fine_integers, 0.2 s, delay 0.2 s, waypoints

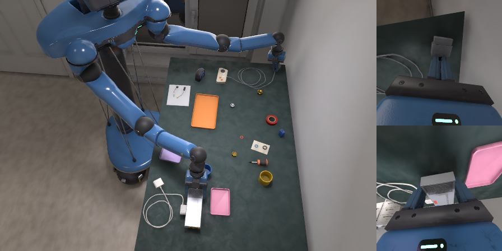R 764 -185 804, 27 -32 -91, 76 65 0, 70. L 531 755 801, 18 7 -98, 91 36 19, 6. Base. Camera 1118 -573 2127, -41 39 -82, 70 72 0
76405,-18461,80393,11496,24866,-2516,6971,53073,75484,80070,16985,25026,2448,596,0,0,0

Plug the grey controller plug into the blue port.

76427,-18446,83248,11566,24863,-2568,5967,53098,75495,82820,16971,25038,2466,32,-1,-3,-1
